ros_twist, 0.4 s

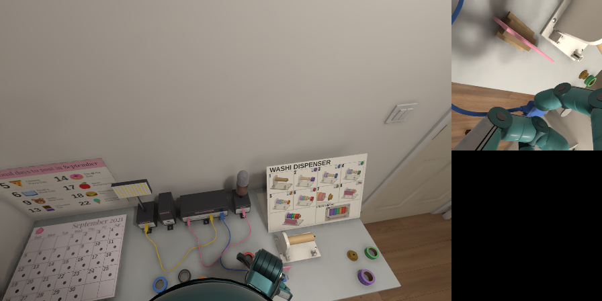R 240 -212 112, 4 -58 -82, 5 -82 58, 26, tips 0 30 106, 15 9 137, -15 8 136. Base. Camera 108 -14 913, 67 -12 -74, -18 -98 0

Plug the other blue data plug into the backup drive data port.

twist: {linear: {x: 0.111, y: 0.176, z: 0.010}, angular: {x: 0.00, y: 0.01, z: 0.51}}
gripper: {position: 0.011}
thumb: {thumb_x: 0.000, thumb_y: 0.000, thumb_z: 0.000}
index: {index_x: 0.000, index_y: 0.000, index_z: 0.000}
middle: {middle_x: 0.000, middle_y: 0.000, middle_z: 0.000}
cmd_vel: {linear: {x: 0.000, y: 0.000}, angular: {z: 0.000}}
